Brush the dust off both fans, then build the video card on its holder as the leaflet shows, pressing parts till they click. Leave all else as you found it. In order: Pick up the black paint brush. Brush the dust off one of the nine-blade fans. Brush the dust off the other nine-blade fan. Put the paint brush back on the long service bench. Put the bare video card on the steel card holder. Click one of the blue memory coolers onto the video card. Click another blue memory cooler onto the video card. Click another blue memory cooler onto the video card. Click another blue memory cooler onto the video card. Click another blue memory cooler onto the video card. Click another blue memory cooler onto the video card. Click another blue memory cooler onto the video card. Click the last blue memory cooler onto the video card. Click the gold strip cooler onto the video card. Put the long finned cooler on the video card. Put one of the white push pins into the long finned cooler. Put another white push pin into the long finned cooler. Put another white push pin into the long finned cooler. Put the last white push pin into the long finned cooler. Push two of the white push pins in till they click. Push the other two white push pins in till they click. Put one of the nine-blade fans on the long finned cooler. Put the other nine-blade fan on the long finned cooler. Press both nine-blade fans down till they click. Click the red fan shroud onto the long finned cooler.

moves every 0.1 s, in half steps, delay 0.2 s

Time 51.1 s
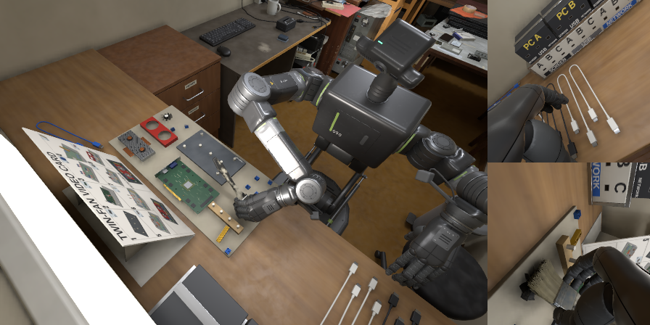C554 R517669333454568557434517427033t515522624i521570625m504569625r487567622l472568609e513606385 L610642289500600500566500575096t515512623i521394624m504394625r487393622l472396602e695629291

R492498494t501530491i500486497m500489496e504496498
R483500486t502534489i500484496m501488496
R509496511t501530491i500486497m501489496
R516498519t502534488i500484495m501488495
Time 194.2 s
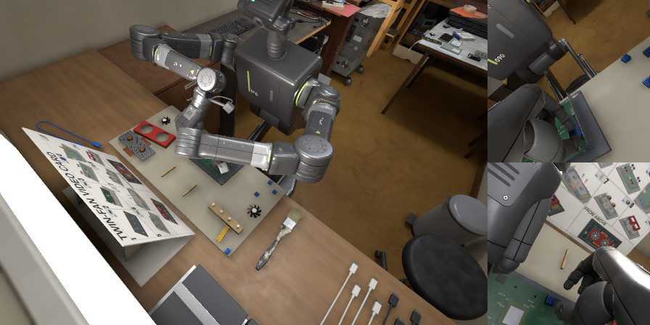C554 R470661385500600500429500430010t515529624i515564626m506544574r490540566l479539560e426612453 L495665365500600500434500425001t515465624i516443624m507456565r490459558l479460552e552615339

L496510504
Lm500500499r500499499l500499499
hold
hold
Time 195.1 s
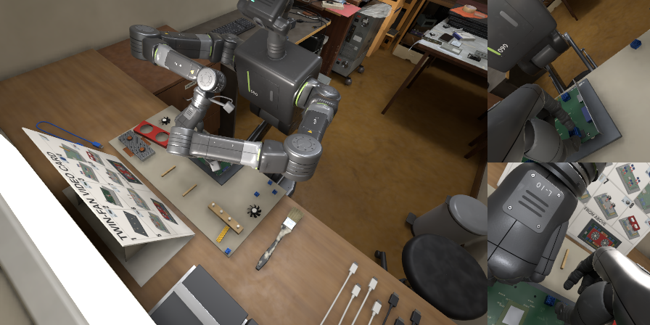C554 R470661385500600500429500430010t515529624i515564626m506544574r490540566l479539560e426612453 L491668367500600500436500423001t515465624i516443624m507455563r490458556l478458551e547617341

L501510501
L501510501
L501508501t501489497i501509497
Lt500496499i500503499
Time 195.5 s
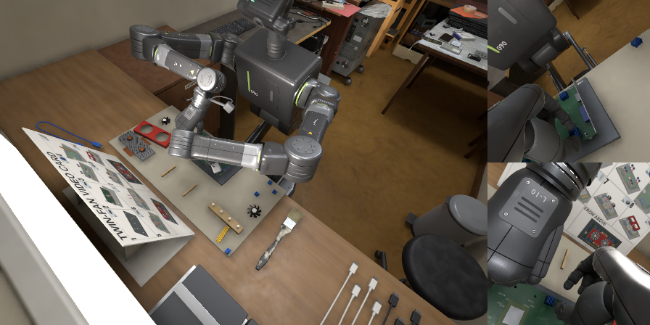C554 R470661385500600500429500430010t515529624i515564626m506544574r490540566l479539560e426612453 L491669367500600500437500423001t515465624i516443624m507455563r490458556l478458551e547618341

L501498501t500501500i500499500
Lt500501500i500499500
L501494501t500502500i500498500
L500484500
L500476500
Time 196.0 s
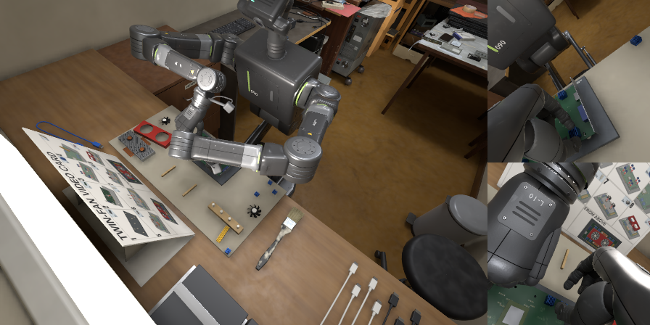C554 R470661385500600500429500430010t515529624i515564626m506544574r490540566l479539560e426612453 L491671367500600500437500423004t515467624i516441625m507455563r490458556l478458551e547619341

L501482501t500501500m500500501r500500501l500500501
Lt500501500i499498500m500501505r500500503l500502504
L501496501t500502500m500501504r500501504l500501503
Lt500498501i500500501m499501510r500502509l501503508
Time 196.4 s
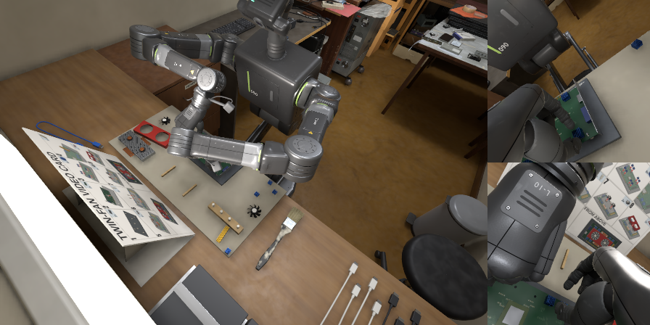C554 R470661385500600500429500430010t515529624i515564626m506544574r490540566l479539560e426612453 L491668367500600500437500423005t515468624i516440625m507455563r490458556l478458551e547617341

Lt500496501i500503501
Lt500495500l501501505
Lt500493500i500506500
Lt500494500i501506500
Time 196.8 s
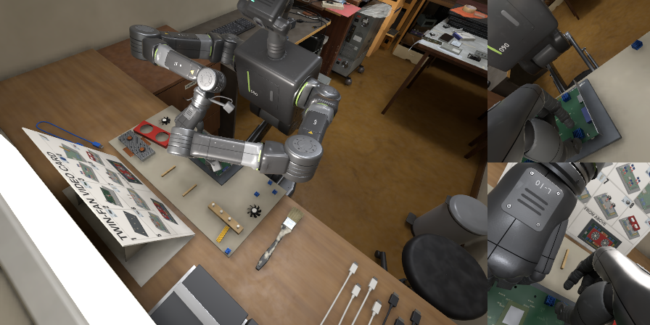C554 R470661385500600500429500430010t515529624i515564626m506544574r490540566l479539560e426612453 L491667367500600500437500423005t515468625i515438626m506457572r490460564l479461558e547617341

Lt500495500i501506500
L501500501t500496499i501506499
L501502501t501494498i501507498r500500499l500500499
L501506501t501488496i502512496m500500497r500500497l500500497e499500501
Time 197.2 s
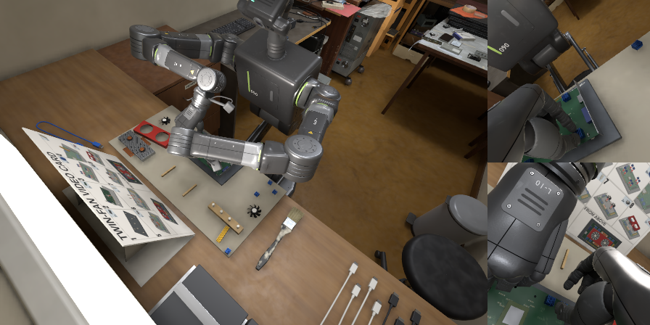C554 R470661385500600500429500430010t515529624i515564626m506544574r490540566l479539560e426612453 L491667367500600500437500423000t515461625i516445626m506457574r490460566l479461560e547617341

L501510501l501500497e499502501
L501514501t500495499i500504499m500500497r500500497e497506500
L501520501t501492497i501508497m500500497r500500497l501500498e499514499
L501526501t501490497i501509497m500500497l500500498e499514499
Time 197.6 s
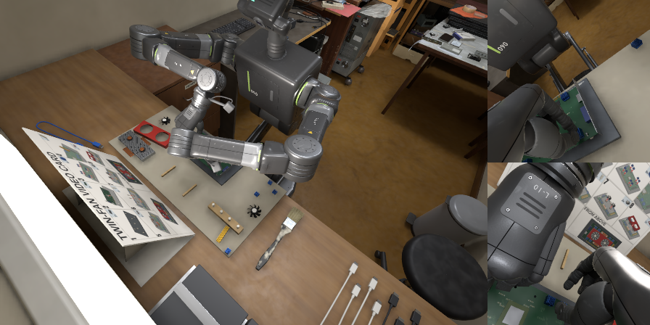C554 R470661385500600500429500430010t515529624i515564626m506544574r490540566l479539560e426612453 L491668367500600500437500423000t515458624i517448626m506457573r490460564l479461558e547617341

Lt501489496i502511496m500500497r500500497l500500498
Lt501487496m500500497r499499498l500499498
L500524500501500499500t502486495i503513495
Lt502485495i503514494m500499497r500499498l500499498
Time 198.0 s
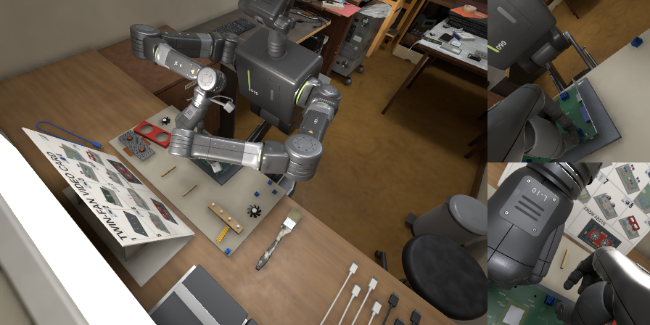C554 R470661385500600500429500430010t515529624i515564626m506544574r490540566l479539560e426612453 L491669367499600500437499423000t515458624i517449626m506456569r491460561l479461555e547617341

Lt502484494i502515493r500499498
R499486501 L503516497
R494464505 L503502497i499515493m500499498r500499498l500499499
R475450518500498500500e490472539 L501490499t501486495i501514494m500500499r500500499
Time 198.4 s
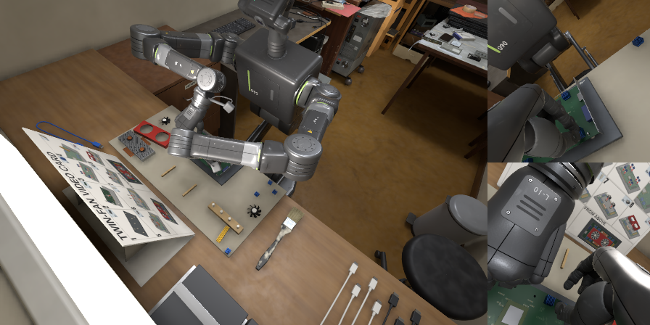C554 R470661385500600500428500430010t515529624i515564626m506544574r490540566l479539560e426612453 L490669367499600500436500423000t517458624i520449626m506456565r490459559l479460553e547618341

R445446538500496500500 L501482501t501497498i500504498m500501504r500500502l500500502
R421456556500494500500 L508470500t500509500i498493500m500500506r500501507l500501503
R407470565500494500500 L519460493t499513500i496488500m500502508r500501505l501502507
R406484567500494500500 L542462480m500500507e539480488
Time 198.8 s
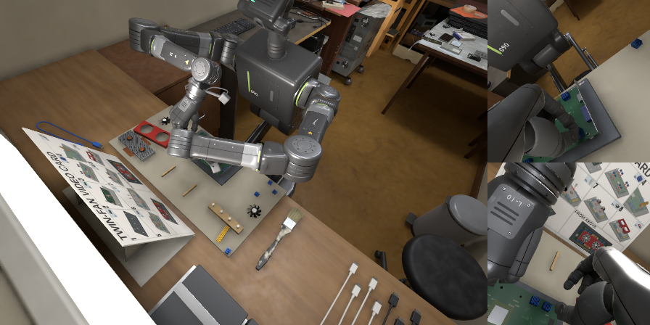C554 R464653388500600500429500429010t515529624i515564626m506544574r490540566l479539560e424608460 L491668367500600501437500423000t515457624i520448626m506456564r490458557l478459552e547617341

R406492564500494500500 L571476461500502500500i498493500m500500502r500500502e567486478
R418500556 L595492446m500500502e587494473
R439512541501496501500 L604502441500502500500m500500501r500500502l500500501e598506473
R465514524 L605508442500502500500r500500502e597506480
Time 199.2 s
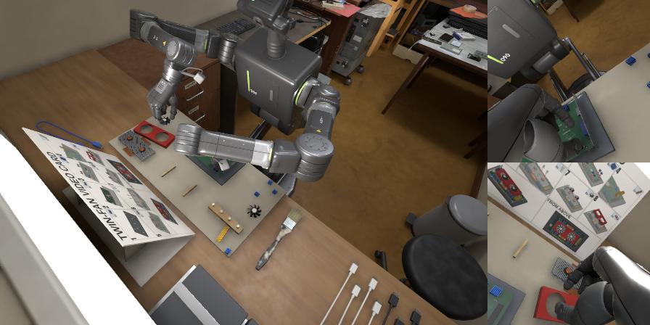C554 R445649402501600500433500426010t515529624i515564626m506544574r490540566l479539560e418613485 L498661363500600500436500423008t514469624i516437626m506456573r490459563l479461559e555614338

R486508511 L605516442500504500500e597496489
R497500503 L586522452e578496495
L558528468
L529526484
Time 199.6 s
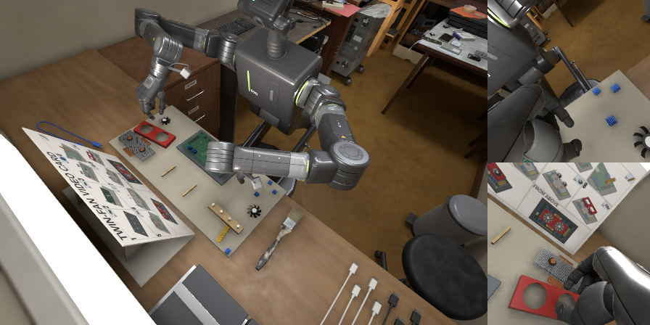C554 R436651407500600500434500425010t515529624i515564626m506544574r490540566l479539560e417617496 L519663351499600500435500424009t515470624i515436625m506456574r490459565l479461560e576614334

L511514495500500497500
hold
hold
hold
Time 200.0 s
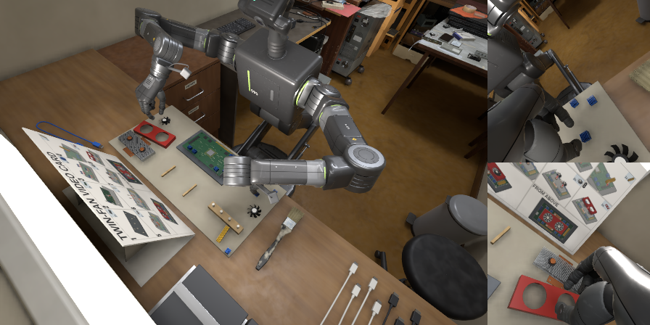C554 R436651407500600500434500425010t515529624i515564626m506544574r490540566l479539560e417617496 L527668346499600500434500425009t515470624i515436625m506456574r490459566l479461560e583615334

hold
hold
L501516501
L503534503499498501500t500498500i500503500
L503544503t500496500i500505500
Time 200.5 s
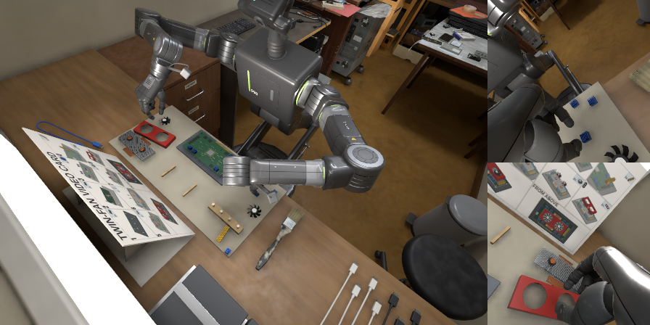C554 R436651407500600500434500425010t515529624i515564626m506544574r490540566l479539560e417617496 L527668346500600500434500425009t515470624i515436625m506456574r490459566l479461560e583615334

L503538500
L501524501t500496500i500505500
L501510501t501496500i501505500
L500506500t501498499i501503499
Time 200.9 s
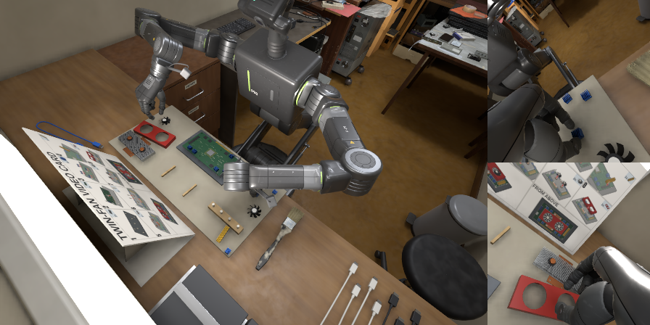C554 R436651407500600500434500425010t515529624i515564626m506544574r490540566l479539560e417617496 L527675346500600500435500424004t515467624i516440626m506456574r490459566l479461560e583619333

Lt501492497i501507497m500500498r500500499l500500498
L500506500t501486495i502513494m500500497r500500497
L500500500t501486495i502515494l501500497
L494482503m500500497r500500497e493488501
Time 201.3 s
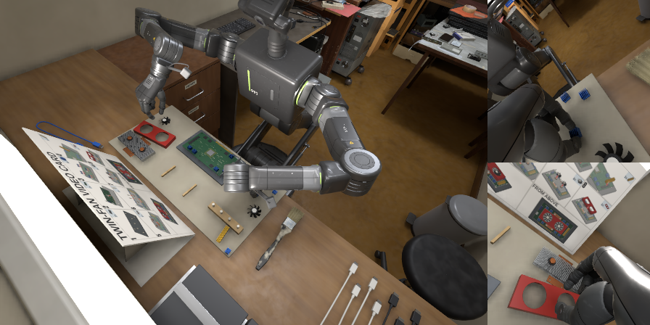C554 R436651408500600500434500425010t515529624i515564626m506544574r490540566l479539560e417617496 L527676347500600500435500424003t515467624i516442626m506456574r490459566l479461560e583620333

L484460509m500500497r500500497l501499497e484474504
L458448528m500500497
L432452545m500500497r500500497l500500498
L412466555m500500497r499500497l500500498e409484511
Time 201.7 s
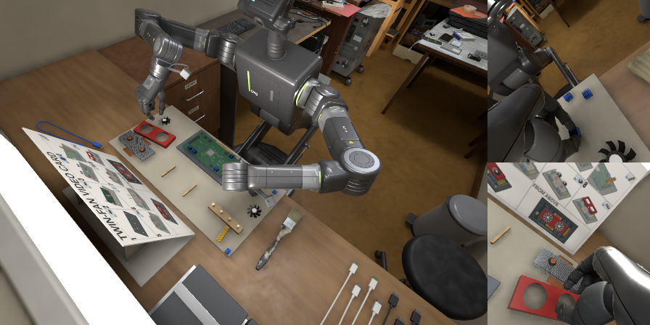C554 R436652407500600501434501425010t515529624i515564626m506544574r490540566l479539560e417617496 L526674347500600500435500424001t515465623i516442625m506456571r490460562l479461557e581617333

L406478558e402482518
L405484559m500500497r500499497l500499498e402486524
L408488559e403496528
L411494557e407502533
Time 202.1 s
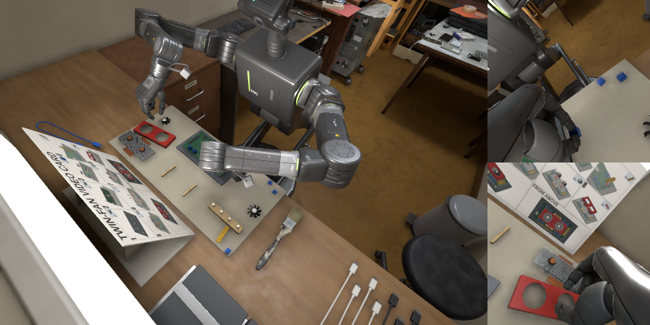C554 R436652407500600500434500425010t515529624i515564626m506544574r490540566l479539560e417617496 L512666355500600500435500424001t515465623i516442625m506456567r490460559l479460554e565613336

L418500553500502500500m500499498r499499499l500499499e411504537
L439512538e434510529
L467522523e463514516
L488518508500500503500m500500499r500499499
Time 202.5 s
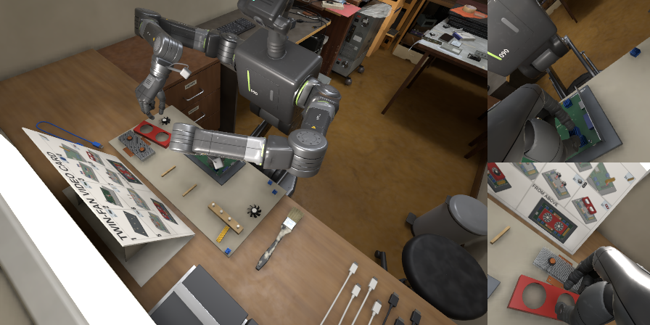C554 R436651407500600500434500425010t515529624i515564626m506544574r490540566l479539560e417617496 L493664367500600500435500424001t515465623i516442625m506456565r490459557l479459552e546613342

hold
hold
hold
hold
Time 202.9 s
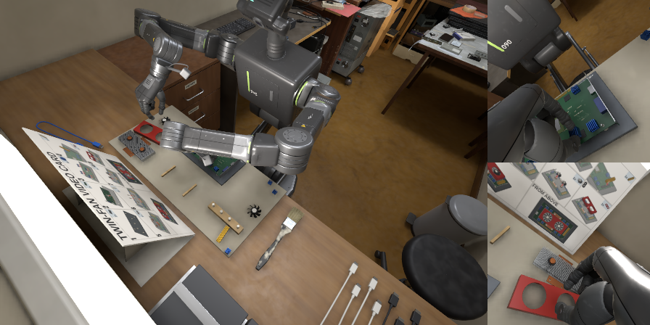C554 R436652407500600500434500425010t515529624i515564626m506544574r490540566l479539560e417617496 L486668371500600500434500425001t515465623i516442625m506455563r490458556l478458551e542614344

hold
hold
L506498497
hold
hold
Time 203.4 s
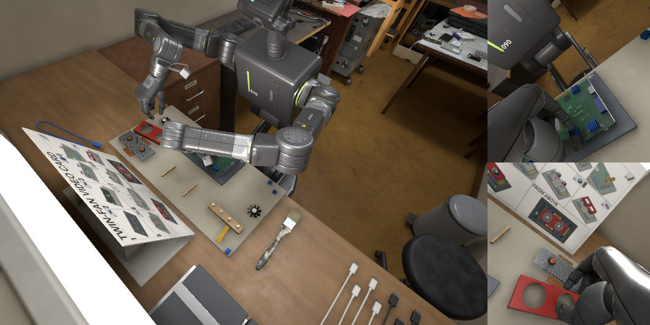C554 R436652407500600500434500425010t515529624i515564626m506544574r490540566l479539560e417617496 L486668371500600500434500425001t515465623i516442625m506455563r490457556l478458551e542614344

hold
L503498500500494500500
L501498501500490500500
L503504500500492500500
L503512500
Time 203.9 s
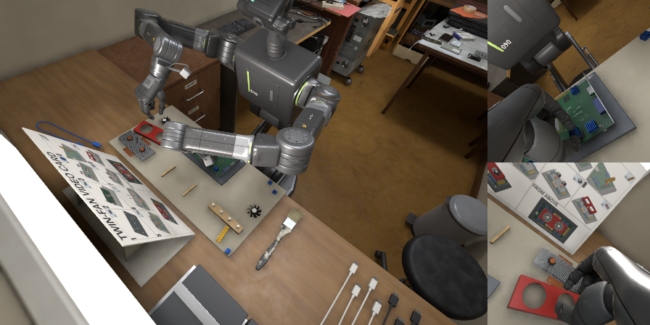C554 R436652407500600500434500425010t515529624i515564626m506544574r490540566l479539560e417617496 L486668371500600500435500424001t515465623i516442625m506455563r490457556l478458551e542614344

L503514500
L501510501t502491497i502511496
Lt501497499i501504499
Lt500501500i500499500
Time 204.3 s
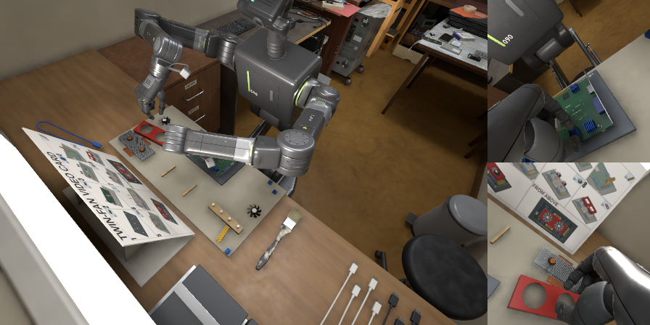C554 R436652407500600500434500425010t515529624i515564626m506544574r490540566l479539560e417617496 L486670371500600500438500421001t515465623i516442625m506455563r490457556l478458551e543616343

L503496500t500501500
L503494500t500501500i500498500
L503484500t500501500
L503476500i500499500
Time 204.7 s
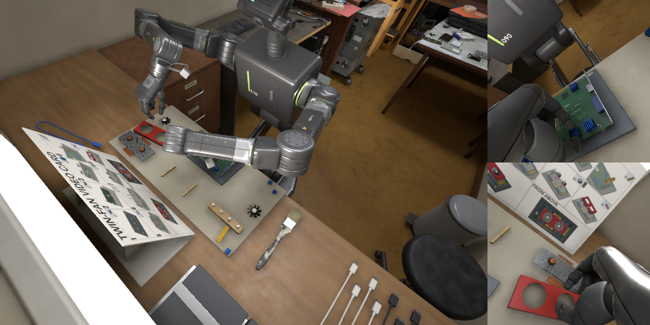C554 R436652407500600500434500425010t515529624i515564626m506544574r490540566l479539560e417617496 L486670371500600500438500422004t515467624i516441625m506455563r490457556l478458551e542616343

L503480500
Li499498500m500500502r500501501l500501501
Lt500501500r500503503l500502504
Lt500500501i500502500m500502511r500502510l501502508
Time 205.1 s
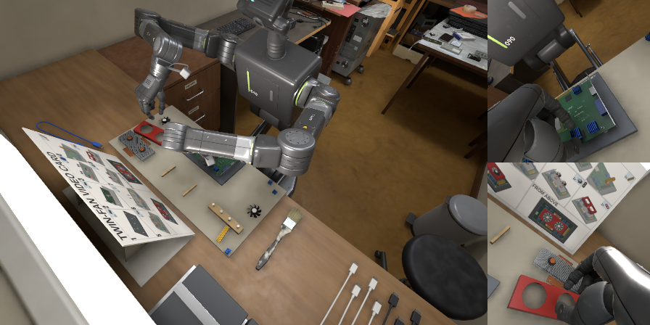C554 R436651407500600500434500425010t515529624i515564626m506544574r490540566l479539560e417617496 L486667371500600500438500422005t515467623i516439625m506455563r490457556l478458551e543615344

Lt500498501i500504500
Lt500497501
Lt500495500i500504500
Lt500495500i500504500
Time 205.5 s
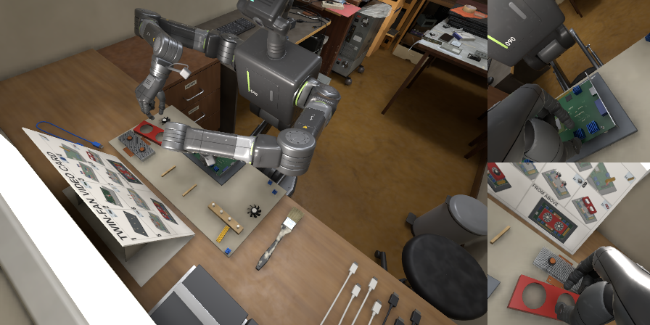C554 R436652407500600500434500425010t515529624i515564626m506544574r490540566l479539560e417617496 L486667371500600500438500422004t515468624i516440625m507457571r490460564l479461558e543615343

Lt500495500i501504500
Lt500495500i501505500
Lt500495500i501505500
L503500500t500497499i500503499
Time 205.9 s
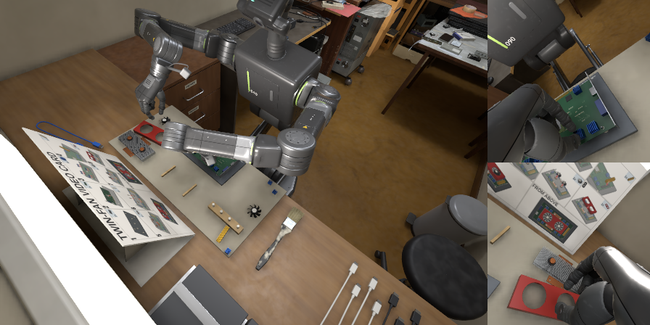C554 R436652407500600500434500425010t515529624i515564626m506544574r490540566l479539560e417617496 L486667371500600500438500422000t515463624i516444625m507457574r490460566l479461559e543615343

L503502500t501491497i501509497m500500499r500500499l500500499
L503506500t501485495i502515494m500500497r500500497l500500497
L503510500t500495499i500502499l501500497e499502501
L503514500t500497500i500498501m500500497r500500497l500500498e496504501
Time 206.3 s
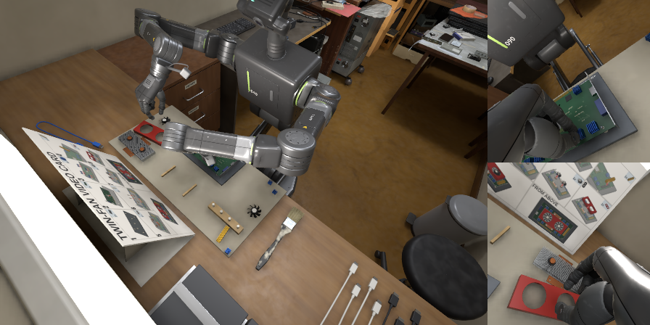C554 R436652407500600500434500425010t515529624i515564626m506544574r490540566l479539560e417617496 L486667371500600500438500422000t515460625i517448626m507457574r490460566l479461559e543615343

L503520500t501496499m500499500r500499500l500500501e497508500
L503526500t502484494i502513495m500499499r500499499l500500499e496514498
L503526497t502481493i502514494m500500497r500499498l500499498
Lm500500497l501499498
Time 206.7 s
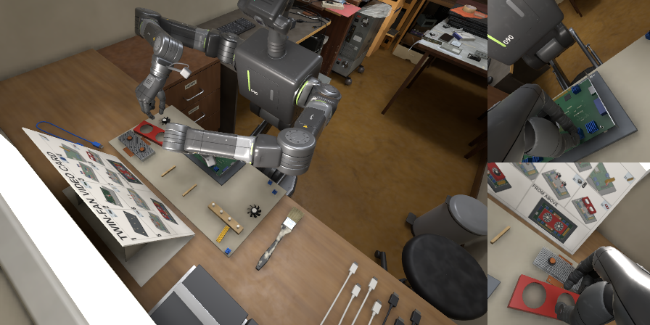C554 R436651408500600500434500425010t515529624i515564626m506544574r490540566l479539560e417617496 L486668371500600500438500422000t515461625i517450625m507457570r490460562l479461557e543615344

R501498499 Lt502487496i502508497m500500497r500500497l501499498
L501526499t503481493i503514494m500500497l500499498
Lt503480494i503517493m500500497r500499497
L504514499m500500497l500500498
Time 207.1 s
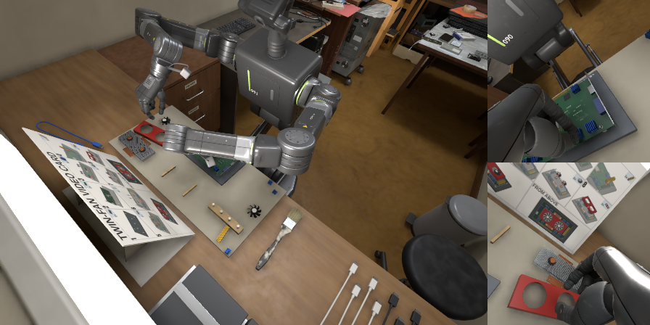C554 R436652408500600500434500425010t515529624i515564626m506544574r490540566l479539560e417617496 L486669371500600500438500422000t514459625i517449625m507456568r490459560l479460555e542615344

L504500499m500499498r500499498l500499498
L504488499t502484494i502515494m500500499r500500499l500500499
L504480502t502496497i500504497m500500504r500501502l500500502
R504494502499500501500 L511468500t502509499i499492500m500502508r500501504l501502505
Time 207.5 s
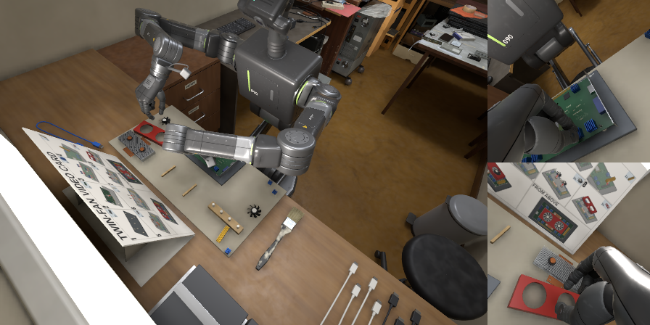C554 R436652407500600500434500425010t515529624i515564626m506544574r490540566l479539560e417617496 L486669371500600500438500422000t514457625i517449626m507456564r490458558l478459552e543615344

R504496502 L523460498500498500500t502513500i499487500m500501508r500501508l500501504e519478496
L548462490t501511500m500500506r500501506e546476484
L584476481500494500500t500507500i499493500m500500502r500501505l500500502e579484470
L610490474500494500500m500499502e607496462
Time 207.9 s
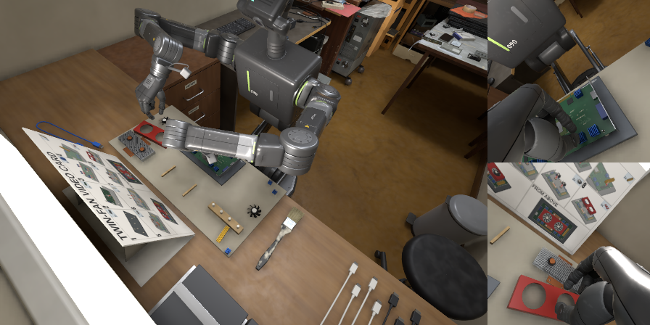C554 R436651407500600500434500425010t515529624i515564626m506544574r490540566l479539560e417617496 L487665371500600500438500421000t515461624i516446625m507457570r490459560l479460555e545613343

L618498471503492500500e617502467
L618504474501492499500l500500501e617504475
L620506475501492499500e621512482
L618508474500494500500e623516491
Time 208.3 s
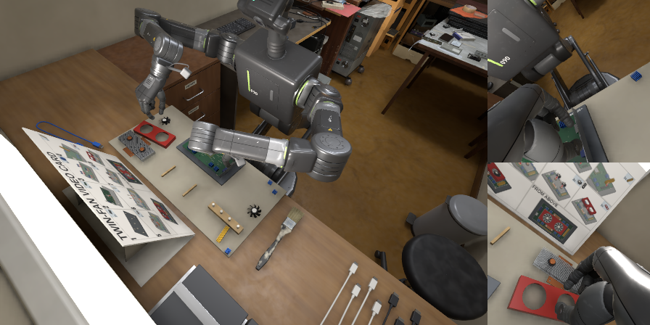C554 R436651407500600500434500425010t515529624i515564626m506544574r490540566l479539560e417617496 L507661366499600500441499419009t515470624i515436625m507456574r490460566l478460558e564610337

L615512474500494500500l501501501e620522499
L600520478500494497500e597526504
L568526485e568524505
L537526493e534512504
